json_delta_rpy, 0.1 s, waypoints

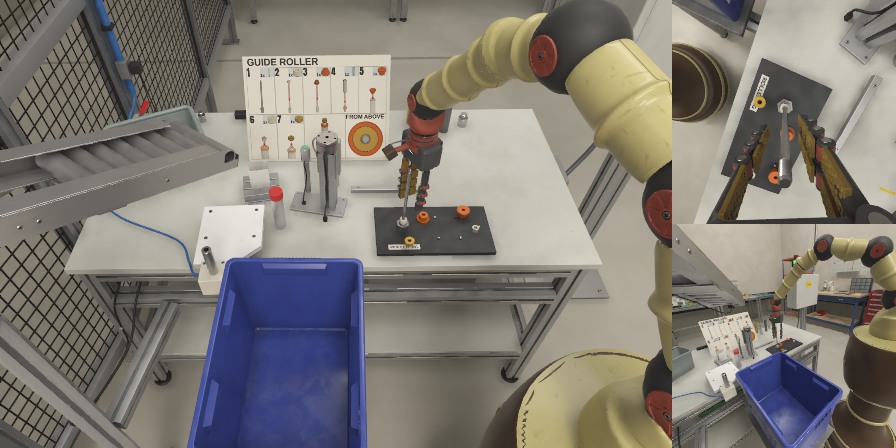R 680 -162 130, -1 1 -100, 99 -15 -1, 42. Base. Camera 94 448 976, 55 -36 -75, -56 -83 -1

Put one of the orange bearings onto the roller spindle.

{"arm": {"position": {"x": -2.6, "y": -22.2, "z": -5.3}, "rotation": {"roll": 0.0, "pitch": 0.1, "yaw": -4.2}, "grip": 0.28}, "base": {"forward": 0.1, "left": -0.3, "turn_left": 0.0}}
